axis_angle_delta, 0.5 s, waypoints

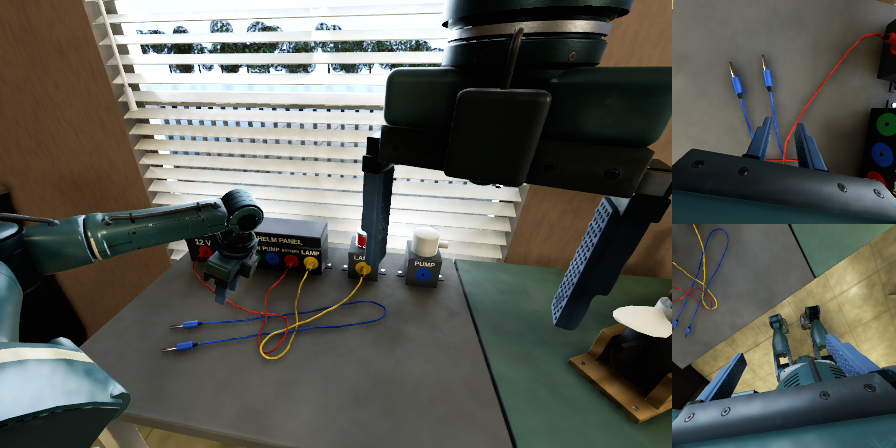R 284 49 370, 0 0 -100, 0 -100 0, 110. L 396 475 80, -9 32 -94, 96 28 1, 32. Base. Camera 108 45 489, 77 44 -47, 50 -87 0

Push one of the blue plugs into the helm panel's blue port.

right position: 0.0 0.0 0.0
left position: -5.3 4.8 -3.5; rotation: 0.01 0.01 1.00 22.9
base: 0.0 0.0 0.0
